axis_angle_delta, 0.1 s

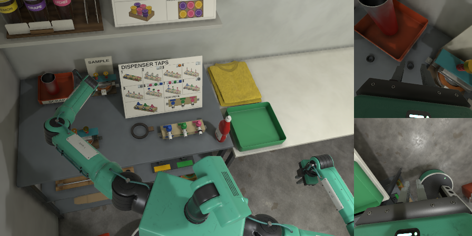R 452 -477 168, -1 0 -100, -95 -30 0, 17. L 637 764 85, 28 50 -82, 83 -56 -6, 40. Base. Camera -205 86 1453, 53 6 -85, 28 -96 10

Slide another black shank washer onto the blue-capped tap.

right position: 0.0 0.0 0.0
left position: 0.1 1.0 -1.9; rotation: -0.23 -0.37 0.90 5.6
